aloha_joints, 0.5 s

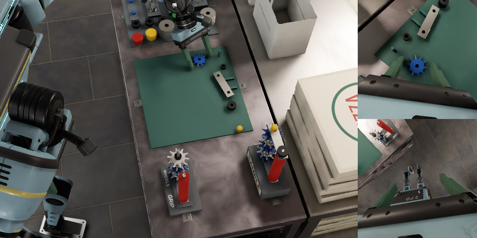R joints 140 33 -71 104 128 -115 84, 336 -145 403, 0 0 -100, 0 -100 0, 110. L joints 115 77 -117 89 -67 42 -39, 517 470 16, 41 -34 -85, -63 -78 0, 68. Torso joints 467. Base. Camera 658 -548 1334, -10 51 -86, 98 21 0
[2.005, 1.345, -2.037, 1.562, -1.166, 0.737, -0.689, 0.62, 2.448, 0.584, -1.239, 1.818, 2.238, -2.008, 1.472, 1.00, 0.467, 0.000, 0.000, 0.000]

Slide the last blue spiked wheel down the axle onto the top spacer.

[2.009, 1.347, -2.035, 1.565, -1.169, 0.742, -0.685, 0.43, 2.448, 0.584, -1.239, 1.818, 2.239, -2.008, 1.472, 1.00, 0.467, 0.000, 0.000, 0.000]
